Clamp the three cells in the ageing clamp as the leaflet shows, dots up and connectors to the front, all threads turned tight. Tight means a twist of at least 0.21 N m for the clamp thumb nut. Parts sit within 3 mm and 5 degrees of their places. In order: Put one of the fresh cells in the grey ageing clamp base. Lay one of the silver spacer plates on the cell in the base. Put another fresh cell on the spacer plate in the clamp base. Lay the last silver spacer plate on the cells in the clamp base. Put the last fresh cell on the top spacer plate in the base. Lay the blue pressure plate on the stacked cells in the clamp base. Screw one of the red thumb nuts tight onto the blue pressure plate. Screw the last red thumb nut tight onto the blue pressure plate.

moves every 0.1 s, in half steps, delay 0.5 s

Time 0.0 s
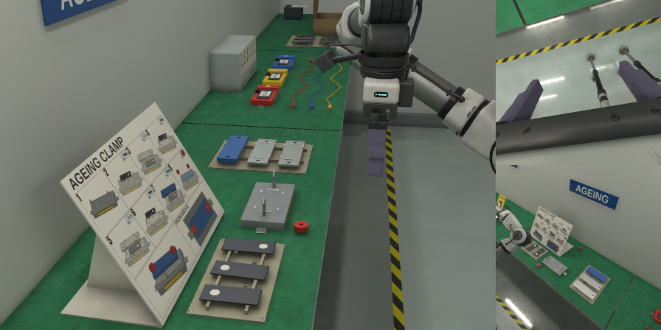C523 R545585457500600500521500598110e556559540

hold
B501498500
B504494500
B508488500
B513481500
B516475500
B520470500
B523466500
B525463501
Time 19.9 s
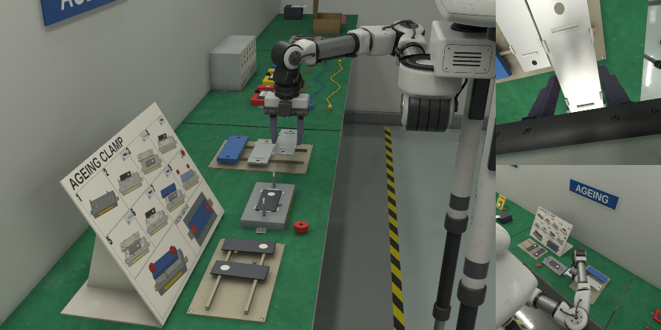C523 R520641610500600500598500480056e597579652

R474502390
R480506415
R485508444
R493510473
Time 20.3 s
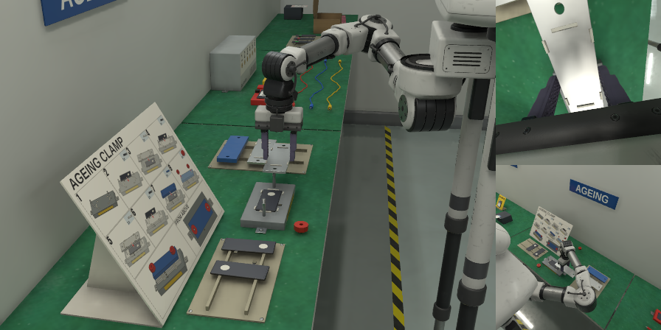C523 R513641583500600500598500480056e572575648

R497506492
R500504500
hold
hold
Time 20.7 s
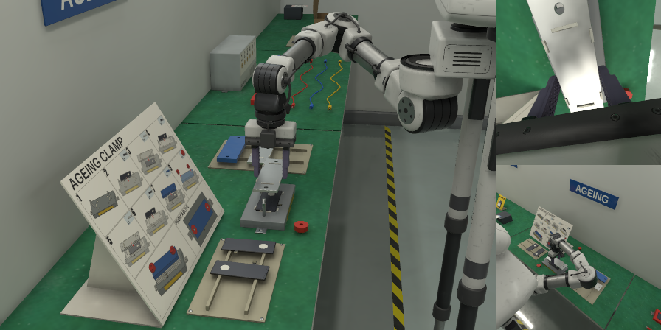C523 R508642562500600500598500480056e554573639

hold
R500502500
R500506500
R500508500500498500500
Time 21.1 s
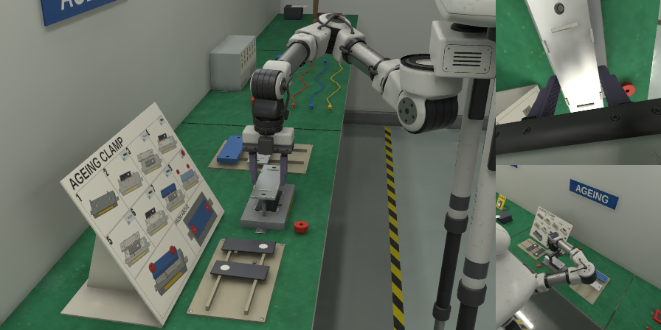C523 R508644560500600500598500480056e552574638

R501508501
R501510501
R500510500
R500510500
R500510500
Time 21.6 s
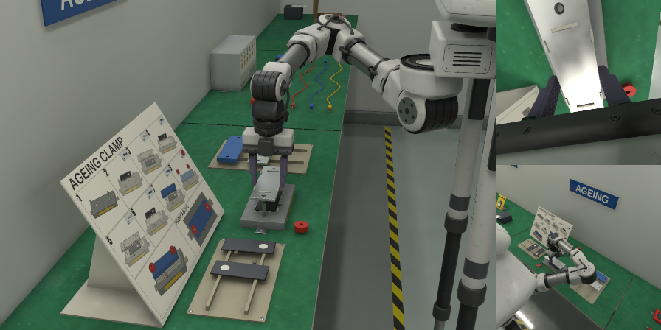C523 R508645560500600500598500481056e552574638

R500510500
R500510500
R500510500
R500510500
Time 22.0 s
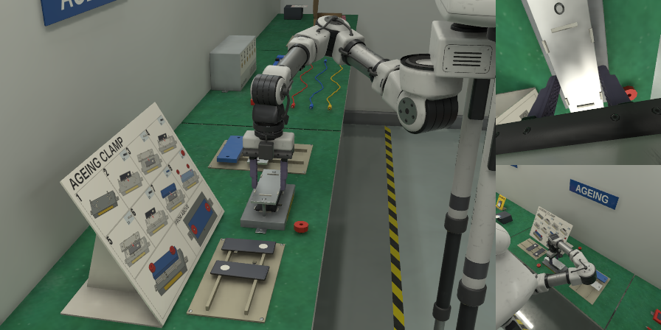C523 R508647560500600500598500481056e552575639

R500508500
R500508500
R500510500
R500510500
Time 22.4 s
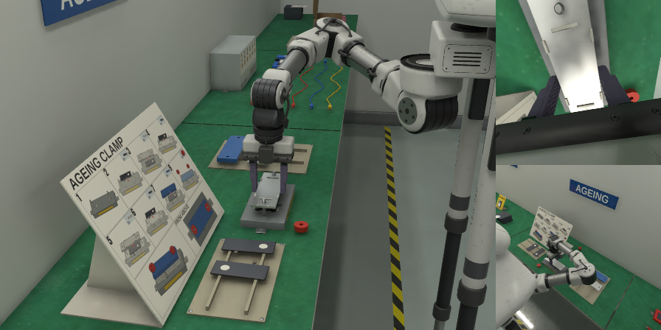C523 R508650560500600500598500481056e551576639

R500510500
R500510500
R500510500
R500510500
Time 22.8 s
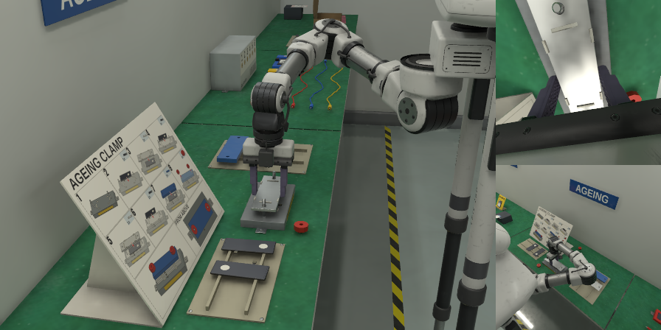C523 R508652560500600500598500481056e551577639

R500508500
hold
hold
R500500500
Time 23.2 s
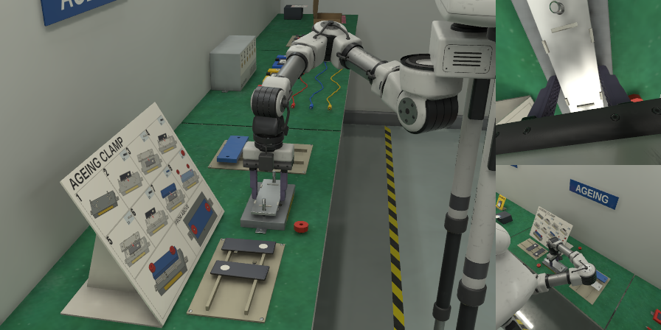C523 R508654560500600500598500481056e550578639

hold
hold
hold
hold
hold
hold
hold
R500500500500500500511
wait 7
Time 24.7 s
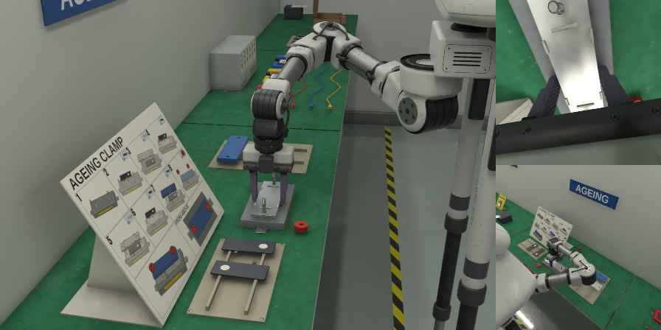C523 R508655560500600500598500481056e550579639

R500476500
R499450496500504500500
R493432476500524500500
R488434452501548499496e467464465
R483458427501568499500e439488451
R478486411500584500500e425496437
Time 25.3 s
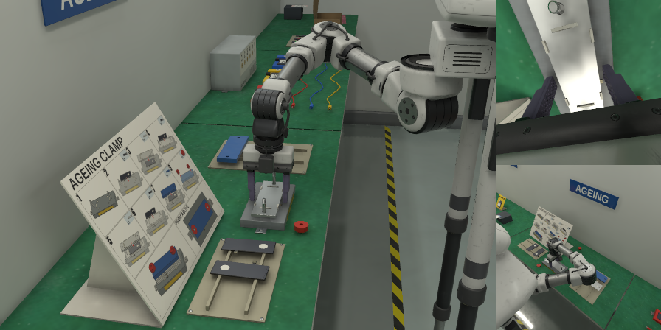C523 R508653560500600500598500481067e550578639

R474502404500590500500e422500428
R474502404500592500500e425510426
R475502405500592500500e433504423
R475504405500592500500e441490414
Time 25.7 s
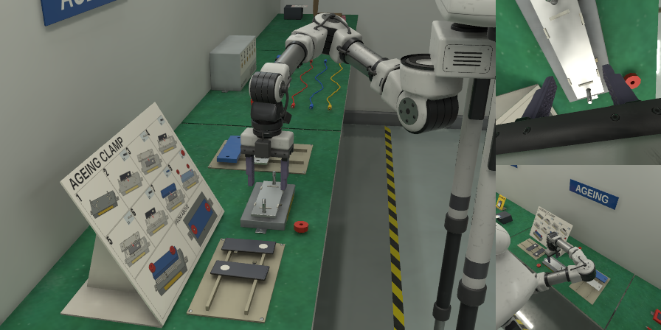C523 R505641551500600500588500453067e544572632

R478514408500590500500
R480526415499582501500
R484536442499556501500
R491542469500530500500
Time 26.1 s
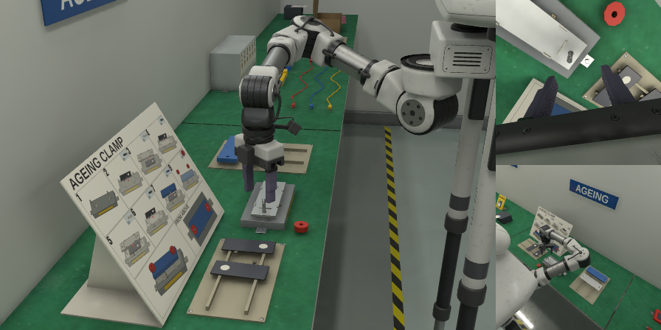C523 R501641534500600500549500413063e529573617

R497532489500512500500
R500516497
R500504500
hold
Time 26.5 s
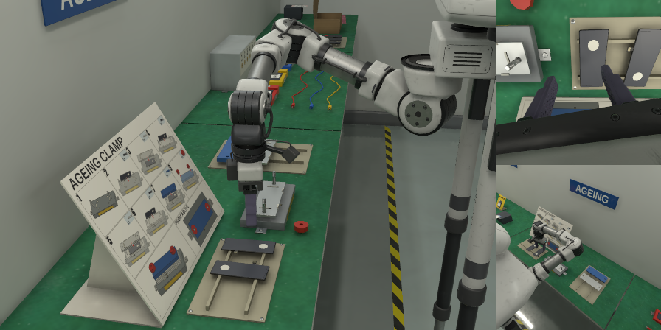C523 R496646515500600500488500401063e520571601

R500502500
hold
hold
hold
